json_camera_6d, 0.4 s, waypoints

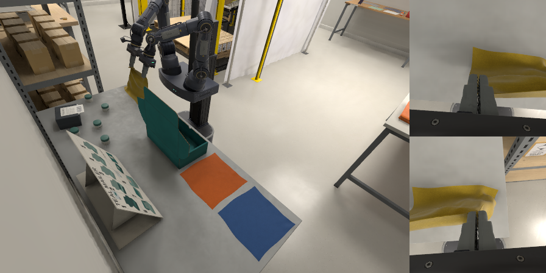R -487 -476 1443, -36 82 45, -67 -56 49, 2. L -380 -380 1355, -36 82 45, -67 -56 48, 1. Base. Camera 885, 10 -72 -69
{"right": {"position": [-0.487, -0.476, 1.443], "rotation": [-0.651, 0.127, -0.749, -0.669, -0.561, 0.487], "gripper": 0.002}, "left": {"position": [-0.380, -0.380, 1.355], "rotation": [-0.650, 0.132, -0.748, -0.671, -0.562, 0.484], "gripper": 0.001}, "base": [0.000, 0.000, 0.000]}

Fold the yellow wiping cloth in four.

{"right": {"position": [-0.472, -0.512, 1.422], "rotation": [-0.606, 0.028, -0.795, -0.666, -0.565, 0.487], "gripper": 0.000}, "left": {"position": [-0.364, -0.416, 1.335], "rotation": [-0.600, 0.030, -0.800, -0.671, -0.562, 0.483], "gripper": 0.000}, "base": [0.000, 0.000, 0.000]}
